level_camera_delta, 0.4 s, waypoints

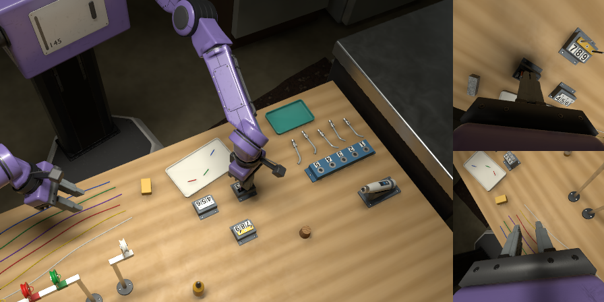R -307 1057 489, 57 82 2, 4 0 -100, 30. L 112 1146 593, 6 100 -5, -64 0 -77, 2. Camera 1199, 4 86 52, 100 -5 0

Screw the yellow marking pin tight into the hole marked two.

R500500500 L501500501500607500498
